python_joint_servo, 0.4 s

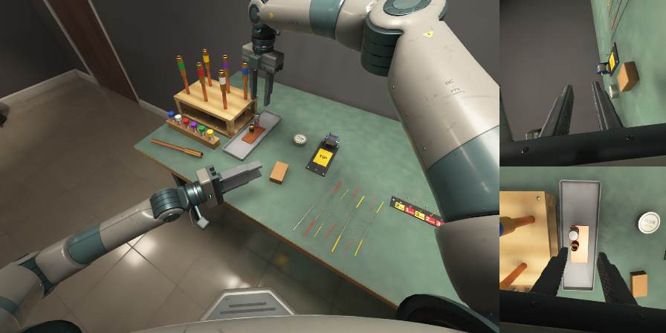R joints 102 9 -111 52 -68 83 84, 772 -80 166, 0 1 -100, -70 -72 0, 50. L joints 26 40 -58 127 -143 12 -84, 488 -46 116, 39 -92 0, 0 0 -100, 32. Torso joints 640. Camera 131 -4 579, 62 -4 -78, -6 -100 0
right.servo_j([1.789, 0.151, -1.939, 0.910, -1.190, 1.441, 1.469])
right.gripper.move(0.050)
left.servo_j([0.451, 0.695, -1.017, 2.216, -2.488, 0.206, -1.466])
left.gripper.move(0.032)
torso.move(0.640)

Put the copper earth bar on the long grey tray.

right.servo_j([1.862, 0.199, -1.936, 1.020, -1.157, 1.470, 1.521])
left.servo_j([0.451, 0.695, -1.017, 2.215, -2.487, 0.206, -1.465])
